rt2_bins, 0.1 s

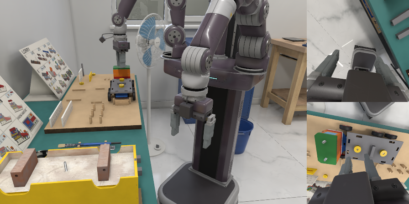R 213 -410 179, 0 0 -100, 42 91 0, 34. L 524 184 125, 0 0 -100, 0 -100 0, 94. Base. Camera 1049 458 483, -72 -57 -40, -62 79 1

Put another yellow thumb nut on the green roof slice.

0 129 128 128 127 128 130 163 128 128 128 128 128 128 0 128 128 128
